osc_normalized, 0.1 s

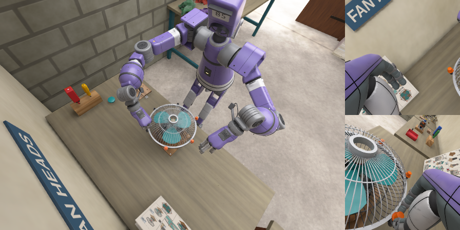R 573 0 224, -1 1 -100, 4 100 1, 2, tips 16 34 124, 16 58 125, 7 45 63, -11 43 55. L 478 321 359, 10 -3 -99, -96 25 -10, 64, tips 15 -7 124, 24 -86 125, 7 -87 125, -10 -40 66. Base. Camera 806 340 1040, -41 -30 -86, -70 71 8

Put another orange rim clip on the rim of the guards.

[0.004, 0.007, -0.007, 0.003, 0.000, -0.007, 1.00, 0.000, 0.000, 0.000, 0.000, 0.000, 0.000, 0.000, 0.000, 0.000, 0.000, 0.000, 0.000, 0.000, 0.000, 0.000, 0.000, 0.000, 0.000, -0.35, 0.000, 0.000, 0.000, 0.000, 0.000, 0.000, 0.000, 0.000, 0.000, 0.000, 0.000, 0.000, 0.000, 0.000, 0.000]
